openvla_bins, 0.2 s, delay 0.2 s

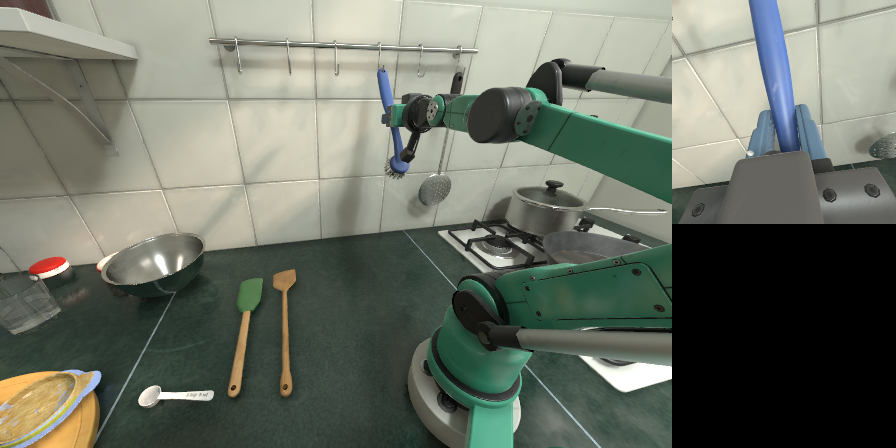R 119 -220 489, -20 -35 91, 98 -8 18, 19. Camera 414, 0 -88 -48

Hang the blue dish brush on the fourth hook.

126 128 141 155 125 134 0
